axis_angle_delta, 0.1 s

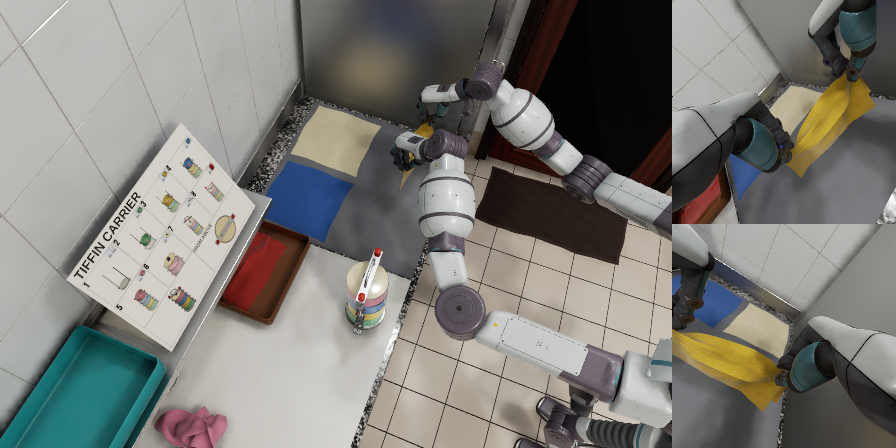R 967 -303 183, 9 2 -100, 99 14 9, 0, tips 21 47 154, 30 63 155, 6 61 155. L 927 -110 182, 9 2 -100, -98 20 -8, 0, tips 21 -48 152, 31 -62 155, 7 -60 153. Base. Camera 495 832 1519, 30 -41 -86, -80 -60 0

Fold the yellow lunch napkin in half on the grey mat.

right position: -0.1 1.3 3.2; rotation: 0.00 0.00 1.00 3.8; thumb: 0.3 2.8 -1.1; index: -0.1 -1.8 -0.8; middle: 0.0 -0.8 -0.4
left position: -0.5 1.2 3.1; rotation: 0.08 -0.04 -1.00 2.6; thumb: 0.2 -2.0 -0.8; index: -0.3 1.5 -0.7; middle: 0.0 0.4 -0.2
base: 0.0 0.0 0.0
